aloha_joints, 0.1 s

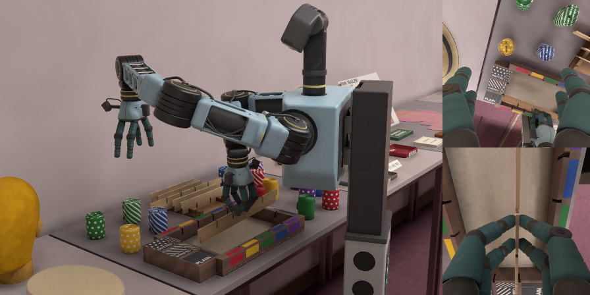R joints 87 4 -95 117 -93 89 134, 250 51 927, -2 -7 -100, -93 36 -1, 0, tips 19 -6 130, 19 9 131, -19 8 131, -19 -7 130. L joints 115 32 -99 80 -70 98 -43, 520 157 1116, 0 0 -100, 0 -100 0, 112, tips 19 66 131, 19 -66 131, -19 -66 131, -19 66 131. Torso joints 698. Base. Camera -239 1597 1536, 32 -91 -25, -94 -33 -2
[2.009, 0.562, -1.732, 1.396, -1.221, 1.711, -0.742, 1.00, 0.019, 0.066, 0.131, 0.019, -0.066, 0.131, -0.019, -0.066, 0.131, -0.019, 0.066, 0.131, 1.521, 0.065, -1.667, 2.037, -1.620, 1.558, 2.345, 0.00, 0.019, -0.006, 0.130, 0.019, 0.009, 0.131, -0.019, 0.008, 0.131, -0.019, -0.007, 0.130, 0.698, 0.000, 0.000, 0.000]

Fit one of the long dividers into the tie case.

[2.009, 0.562, -1.732, 1.396, -1.221, 1.710, -0.742, 1.00, 0.019, 0.066, 0.131, 0.019, -0.066, 0.131, -0.019, -0.066, 0.131, -0.019, 0.066, 0.131, 1.508, 0.043, -1.682, 2.026, -1.639, 1.544, 2.358, 0.00, 0.019, 0.008, 0.123, 0.019, -0.013, 0.119, -0.019, -0.013, 0.119, -0.019, 0.013, 0.120, 0.698, 0.000, 0.000, 0.000]
